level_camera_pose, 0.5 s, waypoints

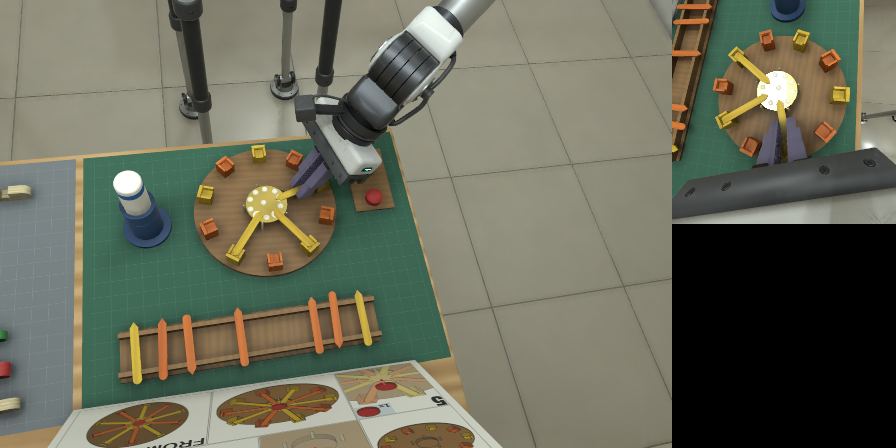R 34 662 375, -46 85 -25, -48 0 88, 9. Camera 694, 11 90 43, 99 -12 0
R509665344454585475452500588009

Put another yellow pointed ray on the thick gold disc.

R509665344454585475452500588024
